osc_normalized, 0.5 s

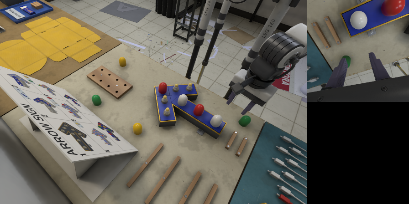R 582 225 98, 0 0 -100, -12 -99 0, 47. Base. Camera 1030 203 548, -48 -36 -80, -64 77 4

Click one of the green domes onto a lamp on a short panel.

[-0.171, 0.257, -0.156, -0.003, -0.001, -0.468, 0.15, 0.000, 0.000, 0.000]
